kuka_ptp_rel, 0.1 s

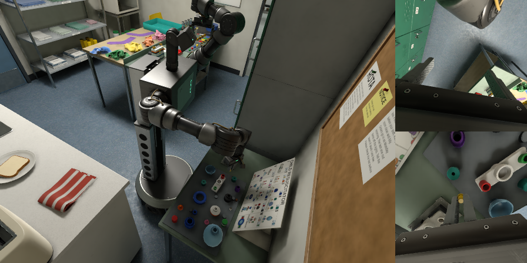R joints 95 13 -121 96 -60 2 29, 505 -125 825, 0 0 -100, -59 -80 0, 11. L joints 140 -11 16 126 83 81 -161, 75 380 1361, -6 14 -99, -99 -12 4, 110. Torso joints 729. Base. Camera 484 -893 1807, -19 69 -69, 93 35 9

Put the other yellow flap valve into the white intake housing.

R: PTP_REL {A1 -0.33, A2 -3.09, A3 0.49, A4 -1.52, A5 -0.17, A6 0.48, A7 -1.89}
R: GRIP(8.8)
